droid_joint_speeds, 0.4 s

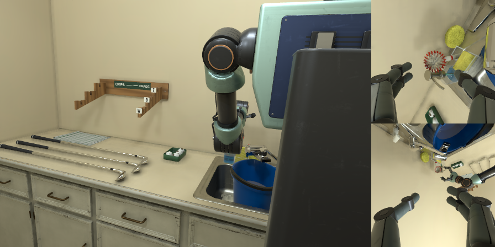R joints 21 38 129 72 -79 -100, 522 -173 458, 56 66 -50, -76 65 0, 54, tips 0 -36 145, 12 35 146, -12 35 146. L joints 24 -3 85 -5 -56 23, 728 225 235, 80 3 -59, -54 -37 -75, 84, tips 0 51 146, 12 -50 147, -12 -50 147. Torso joints 938. Base. Camera -524 136 510, 93 30 -21, 32 -94 6

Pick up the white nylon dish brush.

[0.00, 0.01, 0.00, 0.00, 0.00, 0.00, 0.57, 0.000, 0.000, 0.000, 0.000, 0.000, 0.000, 0.000, 0.000, 0.000, 0.06, 0.02, -0.21, 0.02, 0.14, 0.00, 0.33, 0.000, 0.000, 0.000, 0.000, 0.000, 0.000, 0.000, 0.000, 0.000, 0.000, 0.000, 0.000, 0.000]
